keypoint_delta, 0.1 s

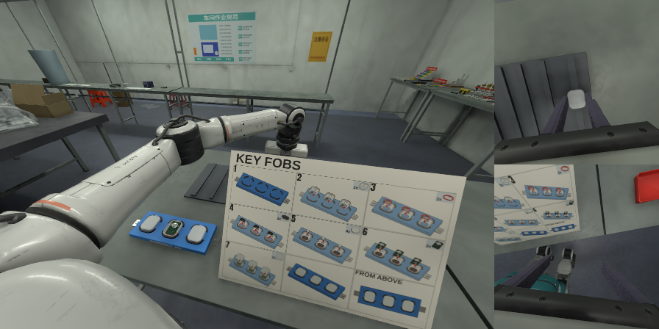R 292 190 2, 0 100 0, 85 0 -53, 128. L 123 409 460, 0 100 0, 97 0 -23, 41. Base. Camera 1263, 0 57 82, 100 0 0

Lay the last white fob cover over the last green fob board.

R500500500 L480480497495499500504499498
